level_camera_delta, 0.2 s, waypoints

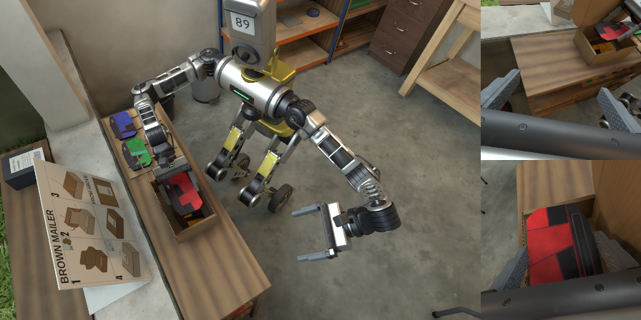R -178 826 447, 36 70 -62, -86 0 -51, 91. L 171 710 266, -82 58 -1, -1 0 100, 110. Base. Camera 1681, 2 81 58, 100 -2 0

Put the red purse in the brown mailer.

R499569495500500500487 L500500500500500500500 B500500500
